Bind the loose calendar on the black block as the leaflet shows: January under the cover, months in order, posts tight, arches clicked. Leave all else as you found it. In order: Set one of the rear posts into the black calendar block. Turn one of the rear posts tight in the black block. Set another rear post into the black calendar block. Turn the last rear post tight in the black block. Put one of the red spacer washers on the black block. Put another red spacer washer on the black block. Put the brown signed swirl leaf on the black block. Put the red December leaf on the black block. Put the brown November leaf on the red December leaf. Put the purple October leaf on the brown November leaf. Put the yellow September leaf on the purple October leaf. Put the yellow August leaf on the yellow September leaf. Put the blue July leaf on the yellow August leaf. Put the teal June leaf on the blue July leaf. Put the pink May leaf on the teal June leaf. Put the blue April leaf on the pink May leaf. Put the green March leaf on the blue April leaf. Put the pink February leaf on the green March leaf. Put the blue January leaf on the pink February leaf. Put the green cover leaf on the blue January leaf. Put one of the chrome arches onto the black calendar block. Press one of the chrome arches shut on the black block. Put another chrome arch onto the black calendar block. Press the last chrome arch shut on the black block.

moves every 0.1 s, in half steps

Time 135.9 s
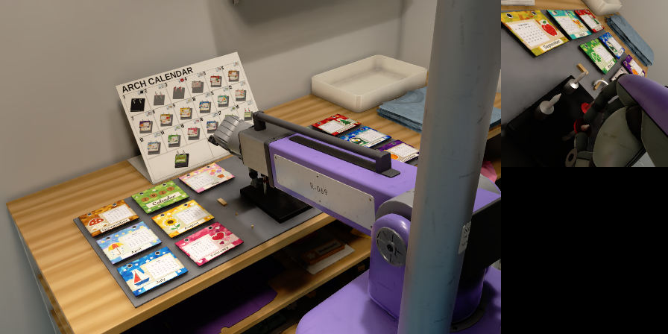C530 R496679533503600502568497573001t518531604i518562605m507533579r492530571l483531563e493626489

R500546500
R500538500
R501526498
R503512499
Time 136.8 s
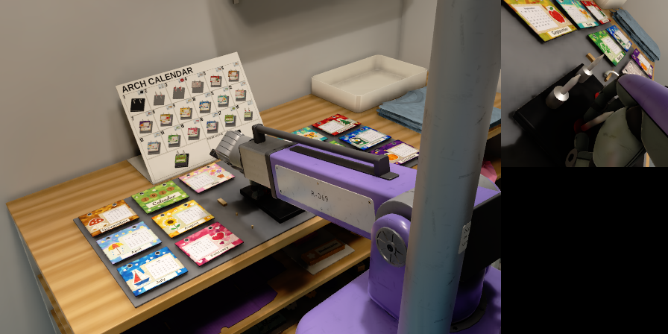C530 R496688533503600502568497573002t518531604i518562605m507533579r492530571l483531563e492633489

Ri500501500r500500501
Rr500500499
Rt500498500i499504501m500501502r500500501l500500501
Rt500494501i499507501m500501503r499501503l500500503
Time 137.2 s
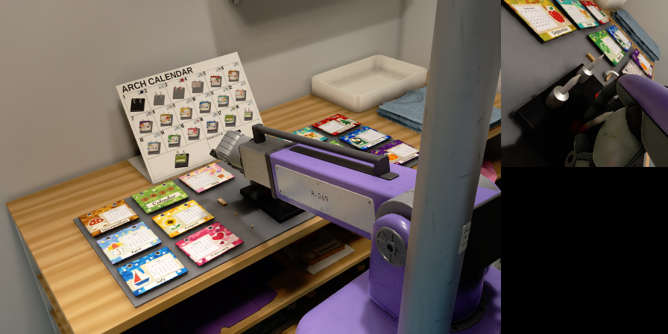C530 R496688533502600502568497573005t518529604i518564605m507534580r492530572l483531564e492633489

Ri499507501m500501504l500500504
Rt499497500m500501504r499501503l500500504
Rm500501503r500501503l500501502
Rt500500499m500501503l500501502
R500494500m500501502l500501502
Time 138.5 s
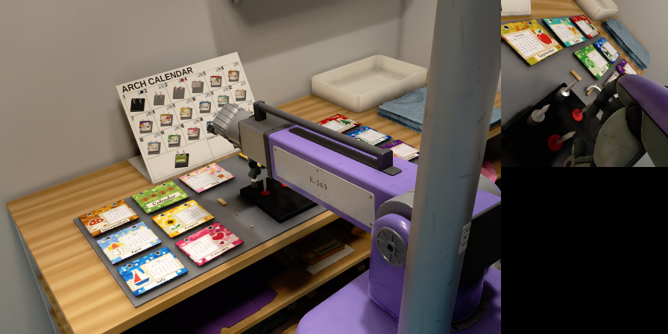C530 R496670533502600502568497573014t517525604i517570606m507536587r492531578l482532570e493618488

R502490501
hold
hold
hold
Rt500499502i500503501m499500501
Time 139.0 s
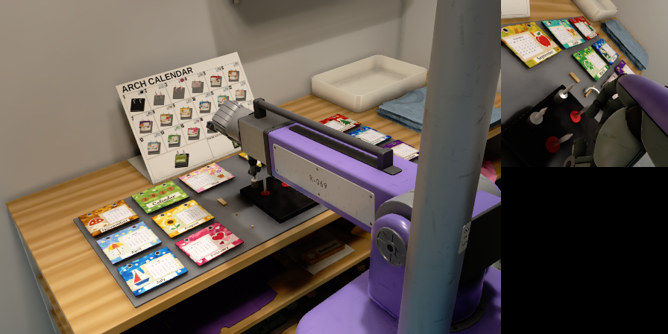C530 R496669533503600502568497573014t517525604i517570606m507536587r492531578l482532570e493617489

Rt501490511i499515503m498510512r499502504l500500502
Rt501472517i500537503m497538527r496522527l497509517
Rt500455509i500545497m498572522r494560537l491536532
Rt497452493i502537493m500576505r495584521l487574518
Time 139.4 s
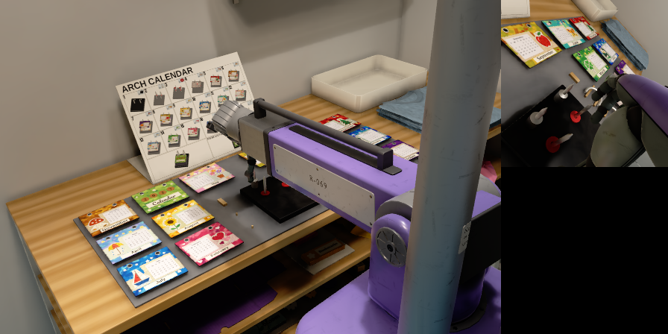C530 R496669534502600502568497573093t518489620i517612608m504589616r486569613l476553597e493617489

Rt495466486i503523491m500553493r498573498l489576494
Rt497483488i504514493m500525492r502541487l493552479
Rt499494494m500513494r502516491l499523480
Rt501498497r501510493l501509489
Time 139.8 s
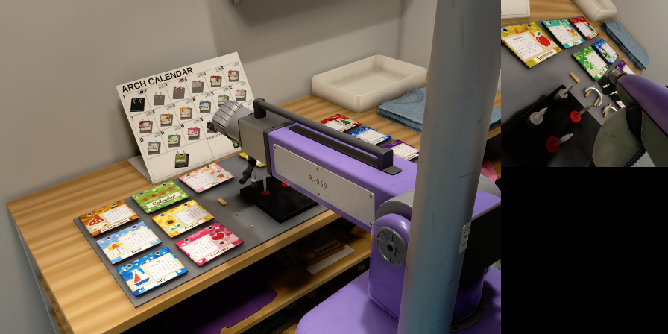C530 R496669534503600502568497573093t515463606i521630599m504629605r487627603l467621581e493617489

hold
R506500501502496501500t500502501i500495504m500496504r500497503l503496505
R518500505504490502500t500506504i500492507m500491508r501491508l503492510
R537504512504482505500t500509507i500489509m500489509r500488510l503491511
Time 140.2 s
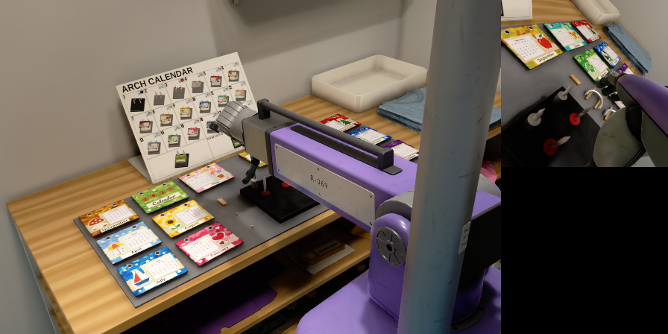C530 R498669534501600504565496576093t515467608i521625604m504625609r488625606l470617585e495618488

R559508521505470507500t500510508i500489509m500489509r500489509l502491509
R579512530506458510500t500511507i500489508m500489508r500489508l501495504
R593514534505448512500t500510506i500492506m500495504r500495504l500495504
R600514538505446512500t500510505m500495503r500495503l500496503
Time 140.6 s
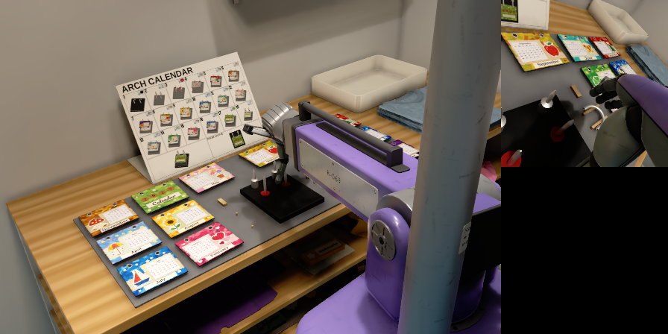C530 R514672541493600505538498593093t515480618i521612614m504614618r487614615l472610592e516620487

R603514540506446514500t500504503i500499500m500499500
R603514540506446514500t500497498i500498500m500497501
R602512541503446515500t500495496i500498501
R602512541502446514500t500500498m500499501
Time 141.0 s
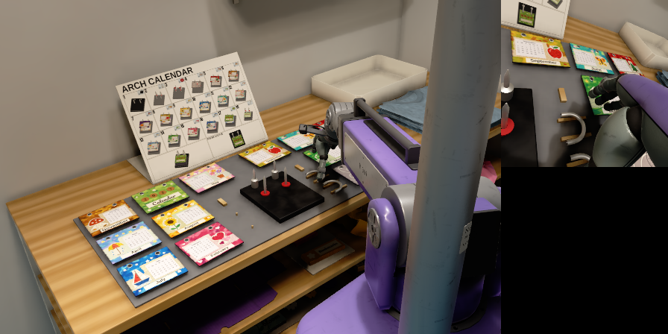C530 R535675549480598502500498600093t515479617i521610615m504611619r487611616l472607594e546623494

R601514543502446514500t499504501i500502499m500501499
R600514542500446513500t500505502i500501499m499500500
R597514543497444514500t500500501i500499501m500500501
R593512541497446514500t500501501i500501500m500501500
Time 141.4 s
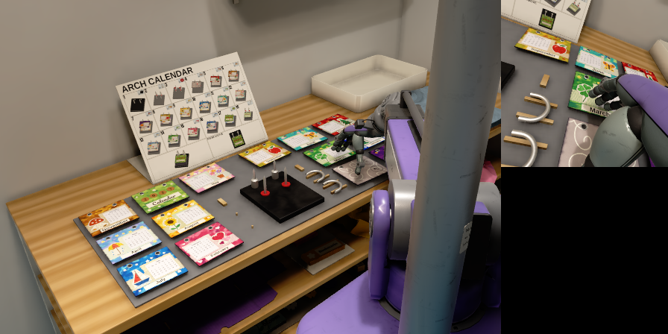C530 R555679558471595491461497592093t515483618i521611615m504612619r487611616l472607594e576628511

R585510537496452512500t500504501i500499501m500499500
R569508529495462509500t500501500m500499500
R545506518495474504500
R524504510497486501500
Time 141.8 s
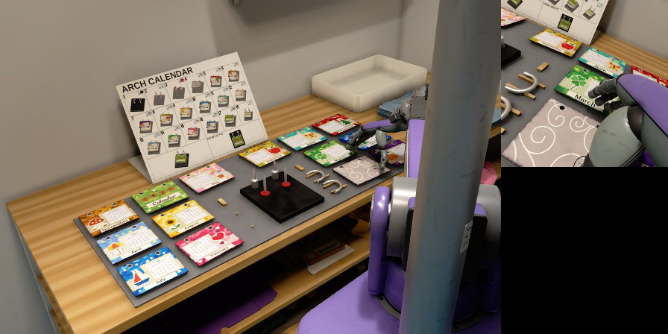C530 R568680563469593482440496580093t515485619i521610615m504611619r487611616l472607594e595631527

R508500502
hold
R499498497500500500500
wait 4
R496500498
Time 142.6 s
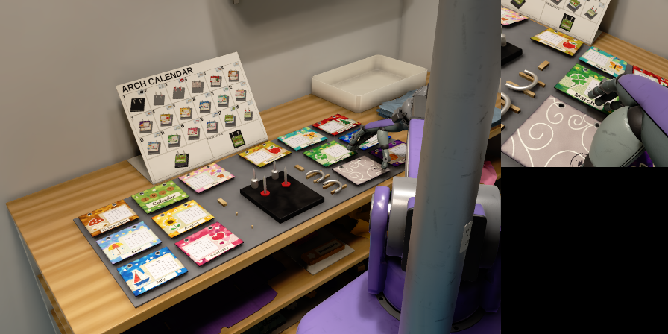C530 R568681563470593481439496579093t515484619i521610615m504611619r487611616l472607594e596632529

hold
hold
R498498499
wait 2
R502510501
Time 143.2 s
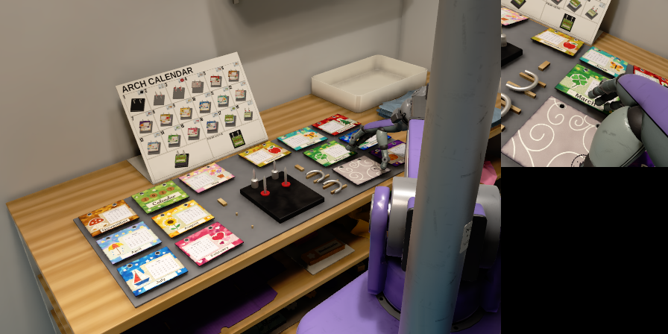C530 R568681563470593481439496579093t515484619i521610615m504611619r487611616l472607594e596632529

R501522503
R501534503
R501538503
R502530501
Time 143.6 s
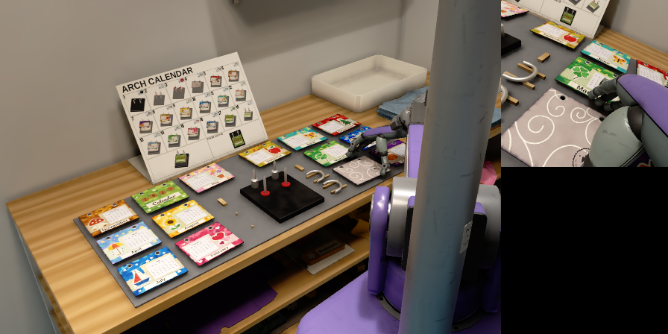C530 R568687564470593481439496579093t515484619i521610615m504611619r487611616l472607594e596637530

R500516500
R498506499
R498502499t501500500
R499502497499500502500t501500500
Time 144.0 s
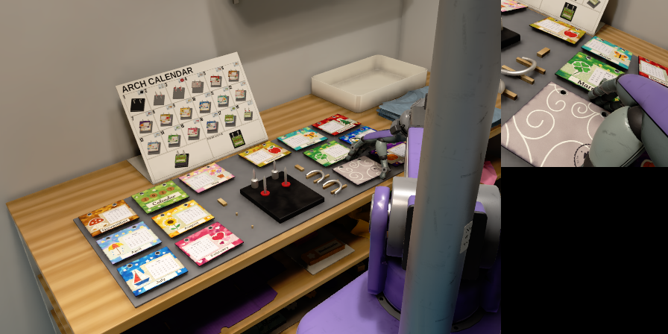C530 R568689564470593481439496579093t515484618i521610615m504611619r488611616l472607594e596639530

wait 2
R498498499
R498496499
Rt499500500
R501496498t499500500
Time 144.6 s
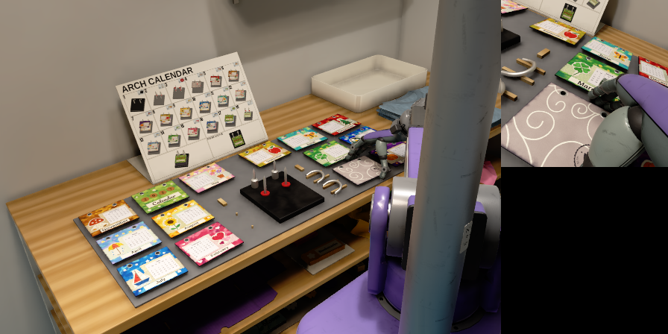C530 R568689564469593480439496579093t515484618i521610615m504611619r487611616l472607594e597639530

hold
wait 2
Rt500503502i500496502m500498502r500496502l500497503
Rt500506504i500493504m500494504r500492503l500494505
Rt500510503i500491504m500491503r500490503l500492505
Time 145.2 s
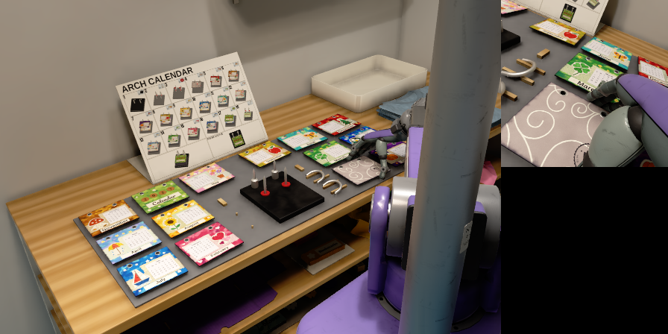C530 R568689564469593480439496579093t515486621i521605618m504608622r488607618l472603597e597639530

Rt500506501i500490504m500489502l500492505
Rt500501499i500495501m500499500r500497501l500497502
Rt499507501i500502499m500499500r500497501
Rt498510503r500497501
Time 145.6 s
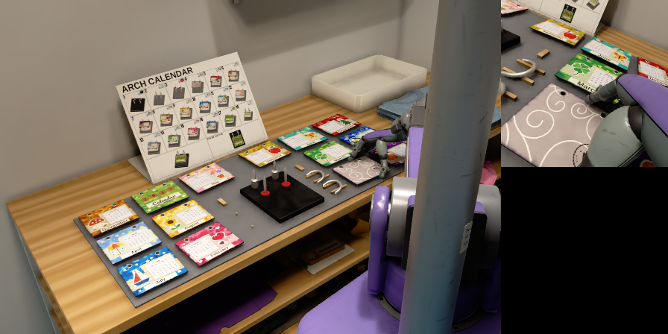C530 R568689564469593481439496579093t516487620i521602620m504607622r487606618l472598600e597639530

Rm501497501
R498500499t498507501i500499500m501495501
Rr500495502
Rt497506500
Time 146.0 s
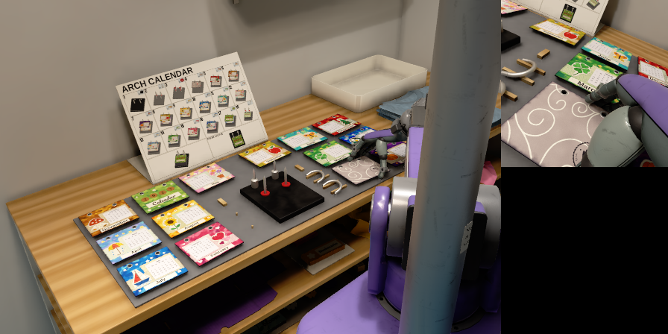C530 R568689564469593481439496579093t517489621i521602619m504608622r487607618l472598600e597639530

Rr501501500
hold
R498498499t496505501r501498501
R498486499
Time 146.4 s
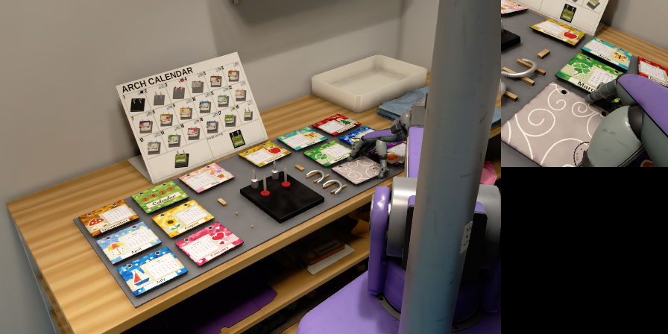C530 R568689564469593480439496579093t515489621i521602619m504609621r488609618l472599600e597639530

R497472496
R481452488
R461436475
R437436461500498500500
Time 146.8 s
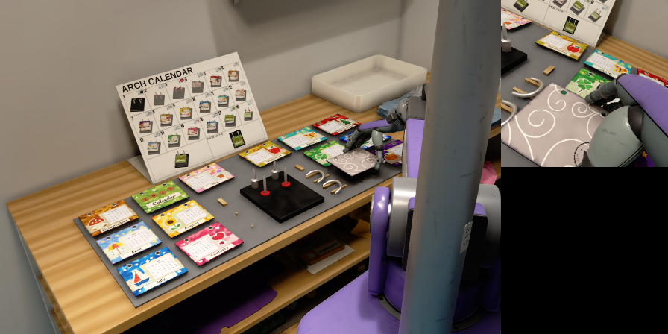C530 R563678561469593481439496579093t514489621i521602619m504609621r488609618l472599600e593631528

R421446453500496500500
R410456447499496502500t499504500r500496501
R407462445499496502500
R408468443501496503500
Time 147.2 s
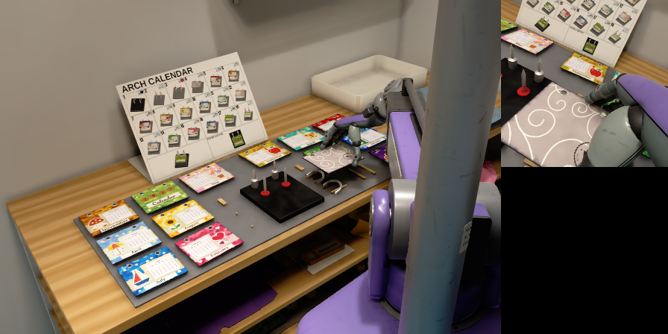C530 R544670550470593480437496577093t515489621i521602619m504609621r488608618l472599600e578623517

R406474443501496503500r500498501
R406480443498496504500
R405488444498496504500
R410500447501496503500
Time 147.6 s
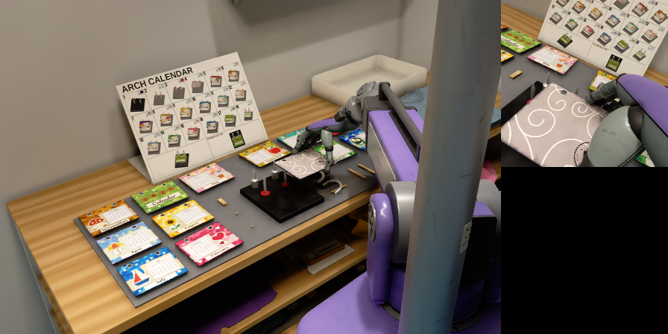C530 R524666538469593479435495576093t515489621i521602619m504609621r488609618l472599600e562620506

R421508453501496503500
R443512466499496502500
R466512478
R485508490
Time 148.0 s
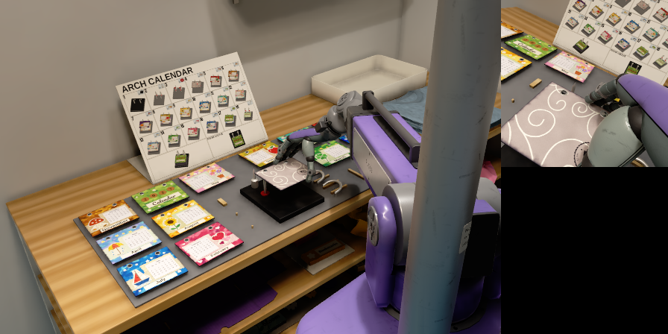C530 R514669532469592478433495574093t515489621i521602619m504609621r488609618l472599600e552622500

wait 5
R503498499
hold
hold
Rt500503501m500493502r500496501
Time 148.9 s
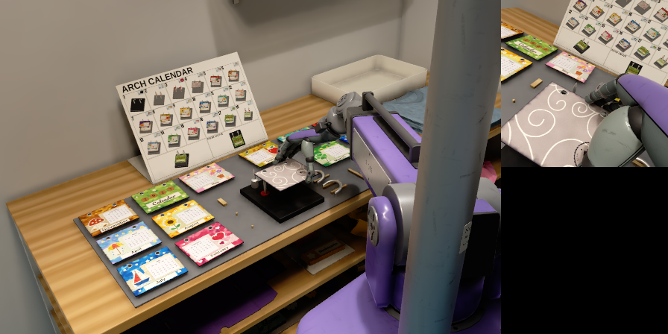C530 R514669532468592478433495574093t515489621i521602619m504609621r488609618l472599600e552622500

hold
hold
R501504498500502500500t498504500r500499500
R501510498
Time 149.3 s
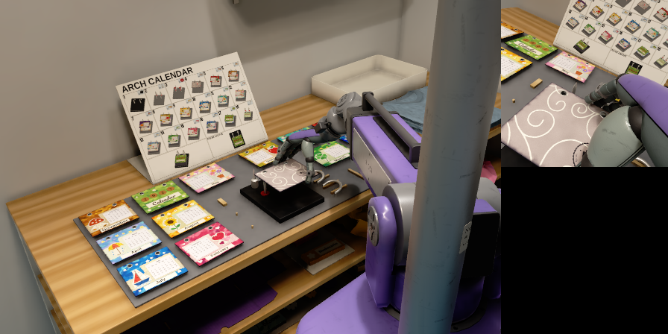C530 R514669532468592478434495575093t516488621i521602619m504608622r487607618l472599600e552622499

R501514498500502500500
R501516498m501494501r501500500
R501520498
R500524500
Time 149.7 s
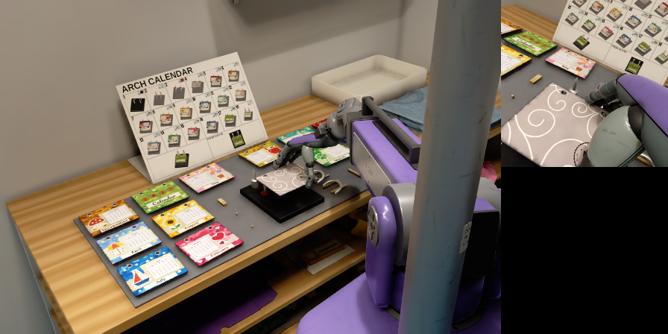C530 R514673531468592478434495575093t515489621i521602619m504609622r488609617l472599600e552625499

R500534500
R501542498r499498501
R502540496i500498501r499501500
R500538496t500505501i499497501m500495501
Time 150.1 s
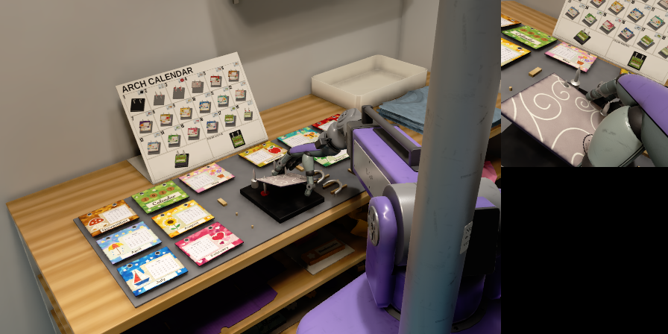C530 R514679532467592479435493575093t515491621i523608617m505610621r488610617l472599600e552631499

R499530497
R499518497t497504501r500496501
Rt497504501r500496502
hold
